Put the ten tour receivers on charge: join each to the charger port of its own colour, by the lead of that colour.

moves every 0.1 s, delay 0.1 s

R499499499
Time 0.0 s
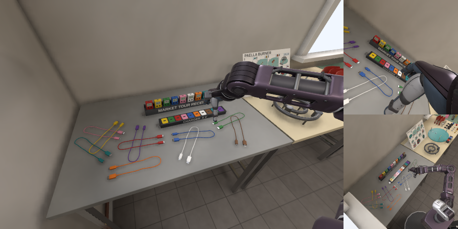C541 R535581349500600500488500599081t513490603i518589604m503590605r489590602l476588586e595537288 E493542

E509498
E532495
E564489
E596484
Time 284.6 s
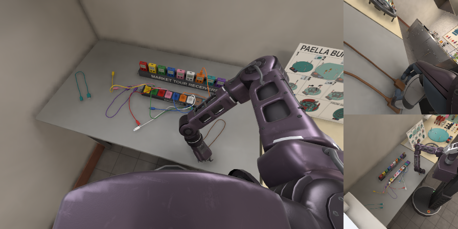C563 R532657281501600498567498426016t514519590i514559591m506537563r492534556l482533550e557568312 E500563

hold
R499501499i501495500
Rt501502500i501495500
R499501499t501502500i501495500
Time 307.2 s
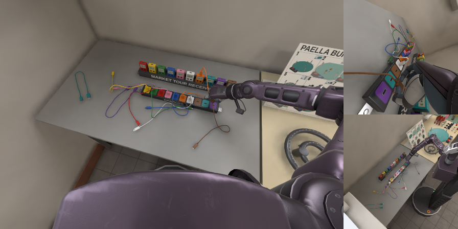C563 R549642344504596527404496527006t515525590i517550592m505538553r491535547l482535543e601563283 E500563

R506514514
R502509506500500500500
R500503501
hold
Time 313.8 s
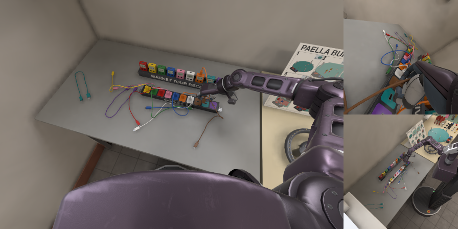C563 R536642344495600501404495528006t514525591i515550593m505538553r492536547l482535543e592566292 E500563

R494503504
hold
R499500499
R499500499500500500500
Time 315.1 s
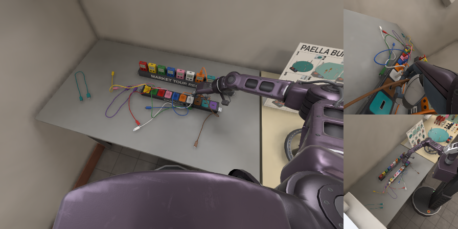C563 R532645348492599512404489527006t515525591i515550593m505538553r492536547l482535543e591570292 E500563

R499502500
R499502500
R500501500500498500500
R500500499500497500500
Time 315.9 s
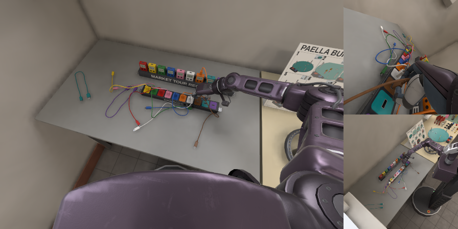C563 R533646348492599512404489527006t515525591i515550593m505538553r492536547l482535543e590571292 E500563

R497501500500501500500
R498501502500498500500
R500501502
R501501500
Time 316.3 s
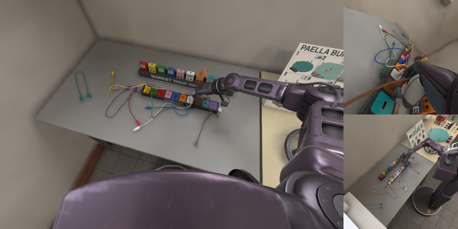C563 R532646348492599512404489527006t515525591i515550593m505538553r492536547l482535543e590571292 E500563

R500502498
hold
R499502498
R499503499
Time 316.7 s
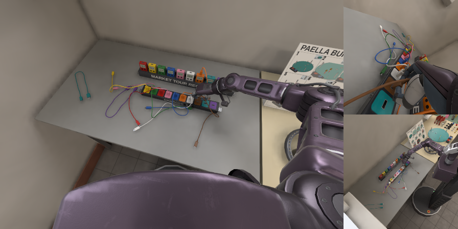C563 R532646348492599512404489527006t515525591i515550593m505538553r492536547l482535543e590572292 E500563

hold
hold
hold
hold
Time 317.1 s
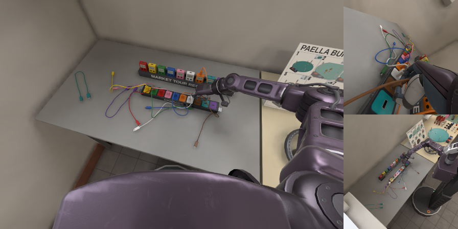C563 R532646348492599512404489527006t515525591i515550593m505538553r492536547l482535543e590572292 E500563

R499502498
Rt503526483i506476480
R499502498t503527481i506475478
R499502498m500500499
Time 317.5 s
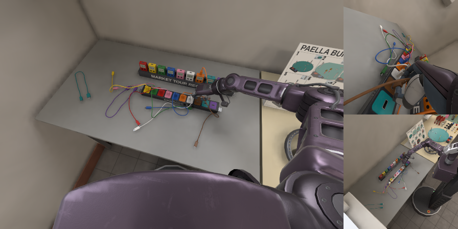C563 R532646348492599512404489527006t514525591i515550593m505538553r492536547l482535543e590572292 E500563

R498502497
R498503498
R499504499500501500500t505527481i506473477e498498503
R500504500500502500500e499498501
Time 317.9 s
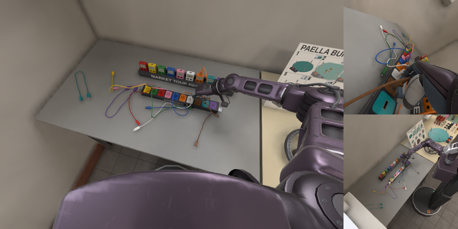C563 R532646348492599512405488528005t513527590i515551593m505538552r492536547l482535543e590571292 E500563

R500505499e499501501
R499505497500498499500e500505498
R499506498500496499500e498507499
R499506499499495500500e497507499
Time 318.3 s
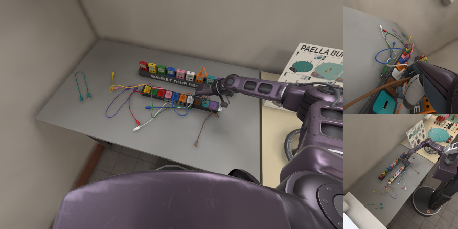C563 R532647348492599513404489527005t513527590i515551593m505538552r492536547l482535543e590571292 E500563

R499506499499498500500
R498507498499502500500
R499507498500504499500
R499507499500503499500
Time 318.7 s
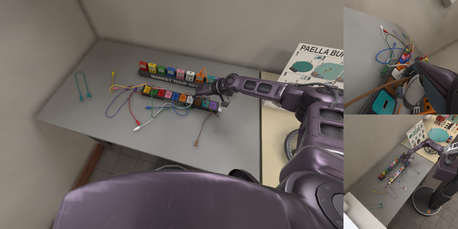C563 R532647348491599512404488527005t513527590i515552593m505538552r492536547l482535543e590572293 E500563

hold
R499506498499498500500
hold
hold
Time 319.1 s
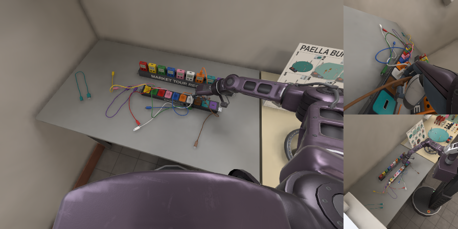C563 R532647349492599512405489528005t513527589i515552593m505538552r492536547l482535543e590572293 E500563

hold
R499504497t506527481i507470475
R499503497i507470474
R499503497t506528480
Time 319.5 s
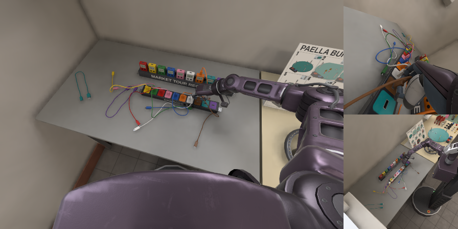C563 R532647348492599512405489527005t513528590i515552593m505538552r492536547l482535543e590572292 E500563

R499503496
R498504496
R498505496
R498506498500502500500
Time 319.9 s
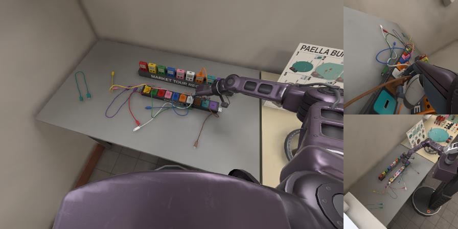C563 R532647348492599512405489528004t512529590i515553593m505538552r492536547l482535543e590571292 E500563

R499507499500503500500
R499507497499500499500
R499508496499496499500
R499509497499494499500
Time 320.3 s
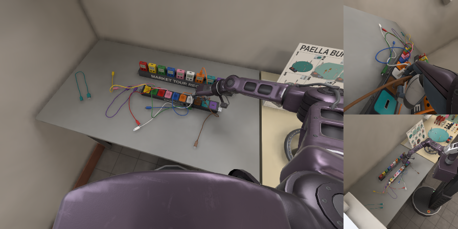C563 R533647348492599512405489528004t512529589i515554593m505538552r492536547l482535543e590572292 E500563

R498508499499494500500
R497508498499498500500
R496507496500502500500
R497507496500505499500
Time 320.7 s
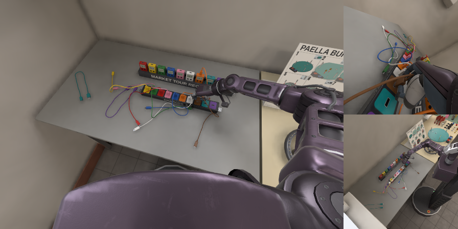C563 R533648348491599512404488526004t511530589i515554593m505538552r492536547l482535543e590573292 E500563

R498507498499505499500
R498507498499501500500
R497506497499497500500
hold
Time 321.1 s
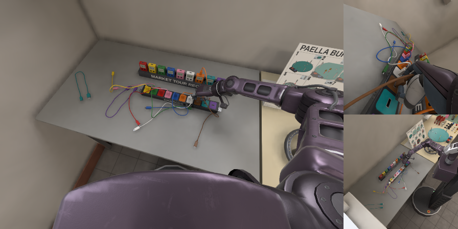C563 R533648348491599513405488529003t511530589i515554593m505538552r492536547l482535543e590573292 E500563

R497506497
hold
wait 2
R497505497
R498503497
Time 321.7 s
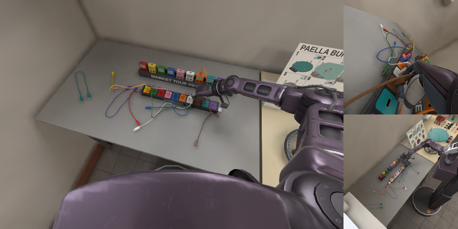C563 R533648348491599512405488528003t511530589i515554593m505538552r492536547l482535543e590573292 E500563

R498502498
R498501498500499499500
hold
hold
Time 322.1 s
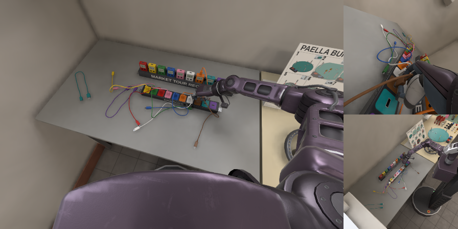C563 R533648348492599512404489527003t511530589i515554593m505538552r492536547l482535543e590573291 E500563

hold
hold
Rt504514492i504481490
R498500498t500500499i500499500
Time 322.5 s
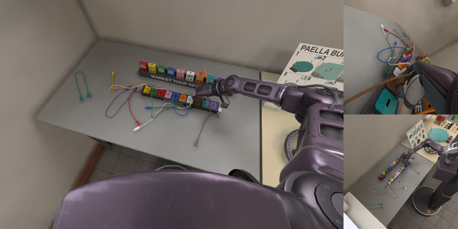C563 R533648348492599512404489527003t511530589i515554593m505538552r492536547l482535543e590573292 E500563

R499500498500500501500t500498500i500502500
R500501499501500503500t500496500i500505500
R501501499501500505500i500505500
R501501499502500507500
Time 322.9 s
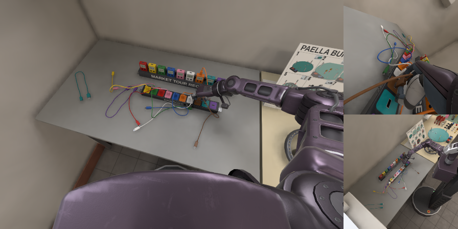C563 R533648347489599513405486527008t511526589i515556593m505538552r492536547l482535543e591573291 E500563

R500500499502500507500
R500500499502500506500
R500499499502500505500t502498500i500499499m500499504r500498502l500500501
R500498499501500504500t502498501i500498499m500500505r500498505l501498504
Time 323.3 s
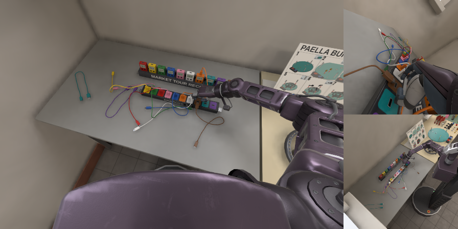C563 R533648347480597515406476526011t511524589i514559593m505538553r492535547l481535543e592579286 E500563

R499496500500500501500t503499501i500498499m500500505r500498505l500499503
R499494500498500498500m500500505r500500503l501499505
R497490499491499495500i500499500m500500504r500500502l500499503e497482514
R497488499484498493500t501500500m500499504r500500502l500499503e491477523
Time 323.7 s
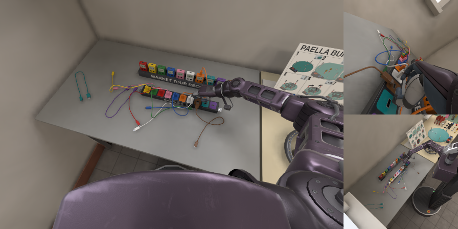C563 R533647347480597513406477527011t514523590i514557592m505537559r492534552l482533547e592578287 E500563

R496489500485499490500e490477522
R497493500491500489500r500500502e493481515
R498496500l501500501e496488509
R499497500499500497500e498495504
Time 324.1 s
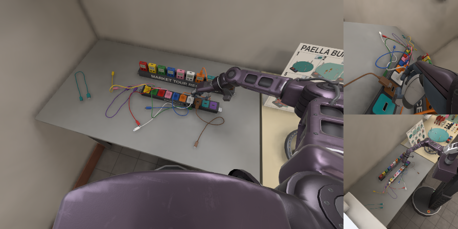C563 R533643347493600497404494528010t514523590i514556592m505536562r492534555l482533550e589569295 E500563

R499499499r500500501
hold
hold
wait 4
R497497489510498494500t499496500i499503499
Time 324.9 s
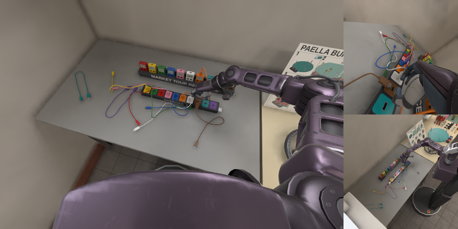C563 R532643347493600496404494528010t514523590i514556592m505536562r492534555l482533550e588568295 E500563

R494495481518495490500
R493493482516496493500
Ri500501500
hold
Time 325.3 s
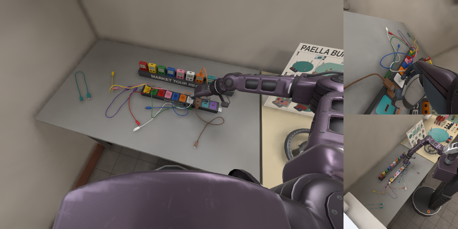C563 R531642342502599513403499524015t514520590i514559591m505536562r492534555l482533550e592562294 E500563

hold
hold
R499500499501500500500
R499505496505500498500
